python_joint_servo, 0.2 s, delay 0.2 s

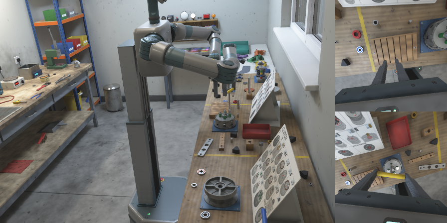R joints 74 18 -84 114 -103 96 122, 479 0 244, -2 2 -100, -46 -89 -1, 99. L joints 73 53 -110 136 58 -75 89, 378 243 129, 0 0 -100, 1 -100 0, 29. Torso joints 918. Base. Camera 543 -1889 953, -22 89 -40, 98 20 -10
right.servo_j([1.296, 0.319, -1.472, 1.993, -1.795, 1.667, 2.125])
right.gripper.move(0.099)
left.servo_j([1.280, 0.923, -1.915, 2.365, 1.016, -1.315, 1.556])
left.gripper.move(0.029)
torso.move(0.918)
base.move(0.000, 0.000, 0.000)

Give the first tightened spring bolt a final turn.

right.servo_j([1.281, 0.317, -1.455, 1.998, -1.811, 1.685, 2.345])
right.gripper.move(0.088)
